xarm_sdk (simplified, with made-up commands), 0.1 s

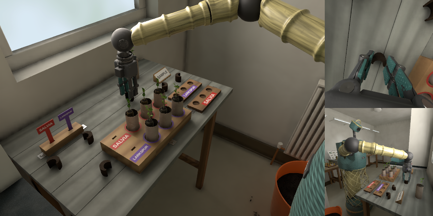R 881 -108 895, 0 0 -100, -100 -5 0, 37. Camera 258 434 1451, 49 -61 -62, -78 -62 0
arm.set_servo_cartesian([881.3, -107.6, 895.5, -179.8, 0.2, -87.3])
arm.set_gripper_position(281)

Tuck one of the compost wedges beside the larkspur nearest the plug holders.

arm.set_servo_cartesian([881.1, -107.0, 905.1, -179.8, 0.2, -87.6])
arm.set_gripper_position(270)
